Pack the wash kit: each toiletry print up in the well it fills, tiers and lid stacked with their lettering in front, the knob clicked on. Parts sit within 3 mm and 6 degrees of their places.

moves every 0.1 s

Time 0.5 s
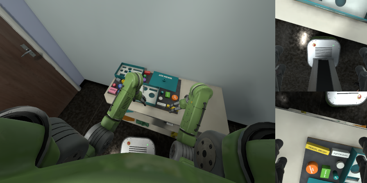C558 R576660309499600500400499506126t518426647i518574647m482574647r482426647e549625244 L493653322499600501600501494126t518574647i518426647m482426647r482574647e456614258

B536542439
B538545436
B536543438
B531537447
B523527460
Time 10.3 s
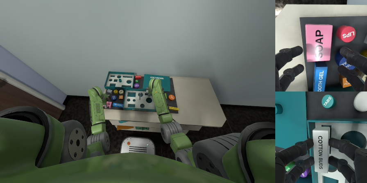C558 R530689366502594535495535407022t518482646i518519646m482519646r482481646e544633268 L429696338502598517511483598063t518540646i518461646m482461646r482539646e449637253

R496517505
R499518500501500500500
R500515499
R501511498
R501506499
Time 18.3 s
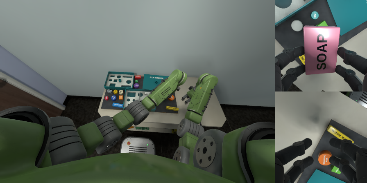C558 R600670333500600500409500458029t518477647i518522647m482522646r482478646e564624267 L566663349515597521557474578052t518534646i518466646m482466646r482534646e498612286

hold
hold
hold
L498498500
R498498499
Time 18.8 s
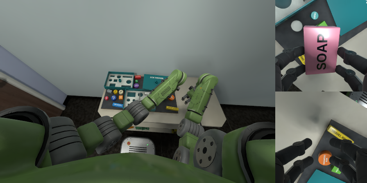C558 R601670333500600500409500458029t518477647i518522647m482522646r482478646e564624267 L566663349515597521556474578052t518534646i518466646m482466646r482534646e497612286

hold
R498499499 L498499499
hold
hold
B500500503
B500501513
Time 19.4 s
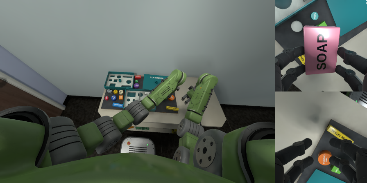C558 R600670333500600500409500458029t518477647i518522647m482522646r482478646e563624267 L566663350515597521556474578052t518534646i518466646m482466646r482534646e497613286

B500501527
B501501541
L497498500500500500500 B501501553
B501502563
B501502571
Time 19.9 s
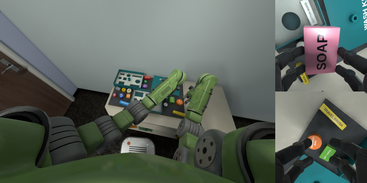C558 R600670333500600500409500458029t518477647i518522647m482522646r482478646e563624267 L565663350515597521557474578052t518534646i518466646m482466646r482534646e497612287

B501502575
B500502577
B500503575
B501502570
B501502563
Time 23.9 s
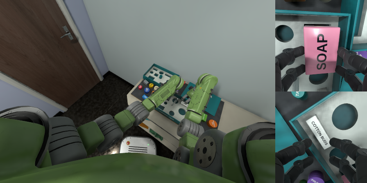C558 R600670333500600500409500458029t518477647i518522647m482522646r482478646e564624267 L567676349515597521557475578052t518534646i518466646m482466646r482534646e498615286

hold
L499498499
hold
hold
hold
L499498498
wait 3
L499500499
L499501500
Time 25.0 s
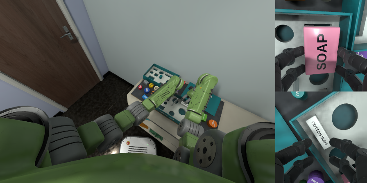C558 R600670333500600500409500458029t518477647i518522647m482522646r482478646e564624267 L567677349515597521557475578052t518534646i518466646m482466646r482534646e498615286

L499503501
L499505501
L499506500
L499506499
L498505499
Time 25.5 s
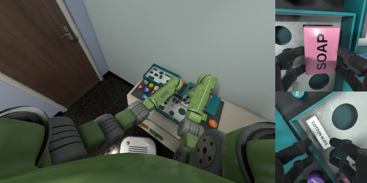C558 R600670333500600500409500458029t518477647i518522647m482522646r482478646e564624267 L567680350515597521557474578052t518534646i518466646m482466646r482534646e498615287

L498505498
L498503498
L499501498
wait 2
L498499498
hold
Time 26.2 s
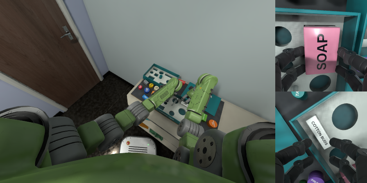C558 R600670333500600500409500458029t518477647i518522647m482522646r482478646e564624267 L567681349515597521557474578052t518534646i518466646m482466646r482534646e498615286

L498499498500499500500t500493499i500512498m500511498r500489498
Lt500498500i500504500m500504500r500496500
Lt500501500i500499500m500499500r500501500
L498498498t500501500i500498500m500498500r500501500
Lt500501500i500498500m500498500r500501500
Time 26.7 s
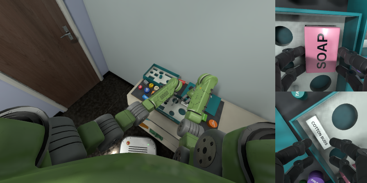C558 R600670333500600500409500458029t518477647i518522647m482522646r482478646e564624267 L567681349515597521556474579056t518536647i518465647m482464647r482536646e498616286

L498496498t500501500i500498500r500501500
L498494498
L497488498m500499500
R499499500t500503500i500498500m500498500r500502500 L493483498500498499500r500501500
R499499506500498500500t500504499i500495499m500496499r500504499 L483480498499495499500
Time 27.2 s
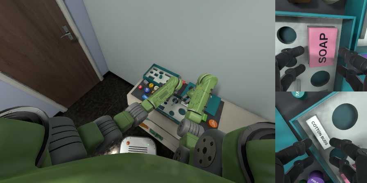C558 R600670333500600500409500458027t518479647i518522647m482522646r482478646e564624267 L565676349515597521554474580058t518537647i518463647m482463647r482537646e497617285

R498499514500496500500t500502500i500498500m500498500r500502500 L472481498497491499500
R497499528500492500500 L459484499496487499500
R496499540500488499500 L449487499495483499500
R496499551501485499500 L444490499494481499500
R496499556501484500500 L442491498494481499500
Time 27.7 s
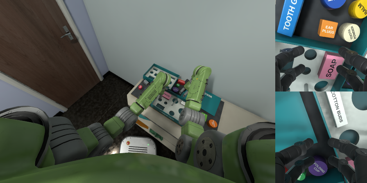C558 R599670353500600499419499441024t518480647i518520647m482520646r482480646e568620281 L542669348513598517530479593058t518537647i518463647m482463647r482537646e484623282

R496499559501484500500 L442492498495481499500
R495500559501483499500 L442492498495480499500
R496501551502485499500 L441491498495480500500
R497502540502489500500 L440491498494480500500
R497503524502493500500 L441491497494480500500
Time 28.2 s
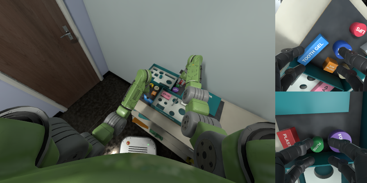C558 R598672379500600499436499423024t518480647i518520647m482520646r482480646e572605305 L512664346510599513495488599058t518537647i518463647m482463647r482537646e469627276

R498502512502496500500 L442491497495480501500
R499501503 L441491497495480501500
L440491498495480501500
L441492498496480501500
R499499499 L442492498496480501500
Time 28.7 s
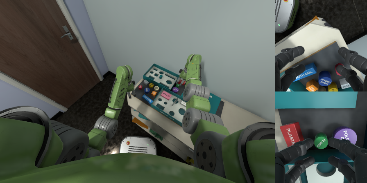C558 R598672381500600500438500421024t518480647i518520647m482520646r482480646e573602308 L482660345507599508460495592058t518537647i518463647m482463647r482537646e459627272

L442492499496480501500
L441492499496480502500
L441492498496480502500
L440492497496479502500
L441492497496480502500
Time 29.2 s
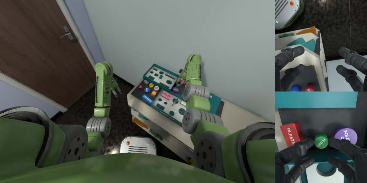C558 R598672381500600500438500421024t518480647i518520647m482520646r482480646e573602308 L451655344503600503430500572058t518537647i518463647m482463647r482537646e451622270

L445493498497481502500
L453496498497484502500
L463499498498487502500
L477500499499492502500
L489501499
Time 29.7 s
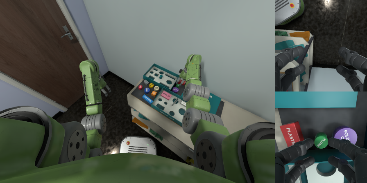C558 R598672381500600500438500421024t518480647i518520647m482520646r482480646e573602308 L432654344501600500416501554058t518537647i518463647m482463647r482537646e446619273

L496501499500499501500
hold
hold
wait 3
L501500498
Le501479496
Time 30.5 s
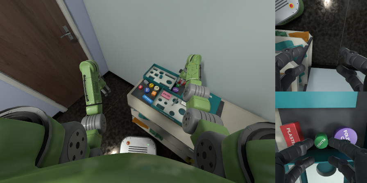C558 R598672381500600500438500421024t518480647i518520647m482520646r482480646e573602308 L432655344500600500416500554058t518537647i518463647m482463647r482537646e446619273

Le501479496
Le500479497
Le500479497
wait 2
R500503498
R500507498500500499500
R500513498
R500517499
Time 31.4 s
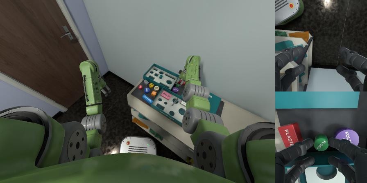C558 R598676381500600500438500421024t518480647i518520647m482520646r482480646e573603308 L432655344500600500416500554058t518537647i518463647m482463647r482537646e446619273

R500518499
R500515498t500503500i500497500m500498500r500502500
R500510498t500506500i500495500m500495500r500505500
R499505498
R499501499t500506500i500495500m500495500r500505500
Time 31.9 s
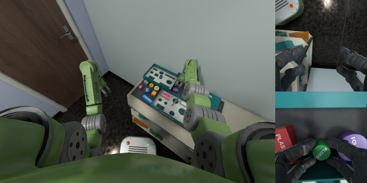C558 R598683381500600500438500421016t518484647i518516647m482517646r482483646e573603309 L432655344500600500416500554058t518537647i518463647m482463647r482537646e446619272

Rt500506500i500495500m500495500r500505500
Rt500506500i500495500m500495500r500505500
Rt500501500i500499500m500501500r500505500
Rt500504498i500495498m500495498r500504498
R500498498t500508496i500489495m500488495r500510495
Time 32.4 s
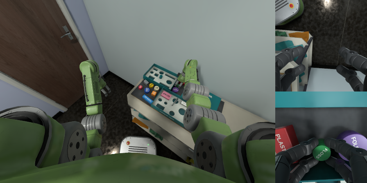C558 R598683381501600500438500421009t519489647i518513647m482515647r482487647e573603309 L432655344500600500416500554058t518537647i518463647m482463647r482537646e446619273

R500495498t500512494i500483492m500482492r500515493
R499490498
R499483498
R498475498m500486494
R496470495r500515493
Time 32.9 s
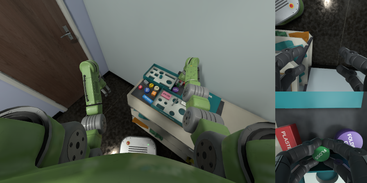C558 R598677381501600500438501421000t520494644i518509645m482511645r482488646e573604308 L432655344500600500416500554058t518537647i518463647m482463647r482537646e446619272

R490469491
R481473484
R472478478499499500500
R464484471
R459488466
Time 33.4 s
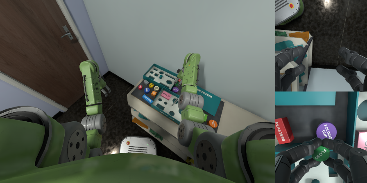C558 R587664372501600501439501421000t520494644i518509645m482511645r482488646e566610297 L432655344500600500416500554058t518537647i518463647m482463647r482537646e446619273

R455496463499499501500
R454501463499498501500
R455509464
R457514466499499500500
R460519467499499500500
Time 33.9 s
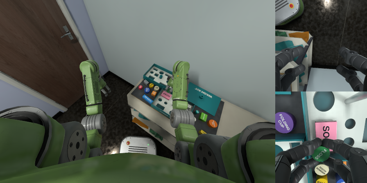C558 R564666354501600501440501420000t520494644i518509645m482511645r482488646e554621279 L432655344500600500416500554058t518537647i518463647m482463647r482537646e446619273

R463520470
R470519475499499501500
R478516482
R488511489
R495507495
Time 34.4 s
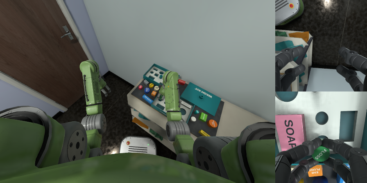C558 R551674343501600500441501419000t520494644i518509645m482511645r482488646e550627267 L432655344500600500416500554058t518537647i518463647m482463647r482537646e446619273

hold
hold
R500499499
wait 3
R501500499
hold
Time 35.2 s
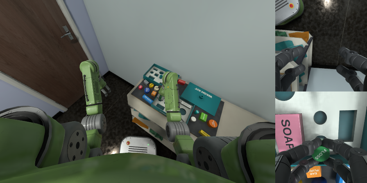C558 R550675343500600500441500419000t520494644i518509645m482511645r482488646e550628267 L432655344500600500416500554058t518537647i518463647m482463647r482537646e446619273

hold
R501499499
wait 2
R500501499501500499500
R499502499501500497500
R498505498502500494500
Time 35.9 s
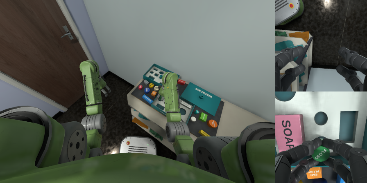C558 R550676343502600501441502419000t520494644i518509645m482511645r482488646e549628266 L432655344500600500416500554058t518537647i518463647m482463647r482537646e446619273

R498507498503500493500
R499507498502500494500
R500506499
R500506500501500499500
R500507499
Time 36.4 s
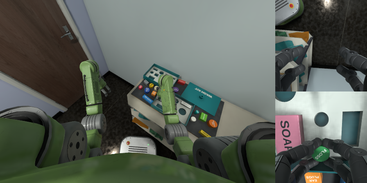C558 R550680343510599504442509419000t520494644i518509645m482511645r482488646e548630264 L432655344500600500416500554058t518537647i518463647m482463647r482537646e446619273

R500506499
R501508499
R501508499
R502508499 L501500501
hold
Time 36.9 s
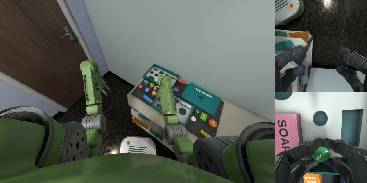C558 R550681343511599504442510419000t520496643i518510645m482512646r482489645e549631265 L432655345500600500416500554058t518537647i518463647m482463647r482537646e447619274

hold
hold
R503505499
R503503500
R503499499
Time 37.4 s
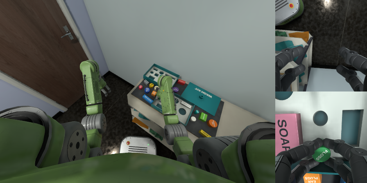C558 R550680343511599504442510419000t520496643i518510645m482512646r482489645e549631265 L432655345500600500416500554058t518537647i518463647m482463647r482537646e446619274

R503495499
R502492499
R501489499t498503499i500489496m500488495r500511496
R500491498t498501499i500492497m500491496r500509496
R500494499
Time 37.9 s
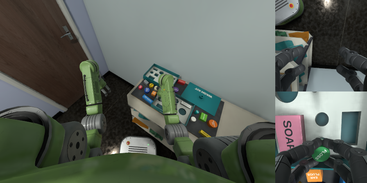C558 R550677342510599504442509419000t520495644i518509645m482511646r482488646e548630264 L432655344500600500416500554058t518537647i518463647m482463647r482537646e446619273

Rr500510496
hold
R500499499
R500499499
hold
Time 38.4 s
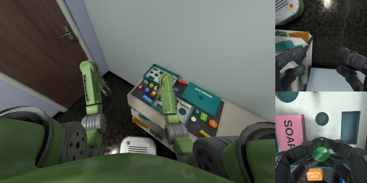C558 R550676342510599504442509419000t520494644i518509645m482511645r482488646e548629264 L432655344500600500416500554058t518537647i518463647m482463647r482537646e446619273

R500501499
R500503499
R500505499
R500506499
R500507499
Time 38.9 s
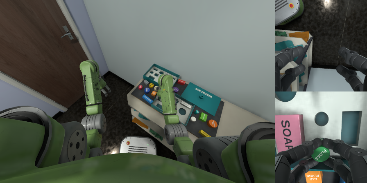C558 R550679343510599504442509419000t520494644i518509645m482511645r482488646e548630264 L432655344500600500416500554058t518537647i518463647m482463647r482537646e446619273

R500507499
R500507499
R501507499
R501508499t499504499i500490496m500488495r500512495
R501508499t499505499i500488495m500486494r500513495
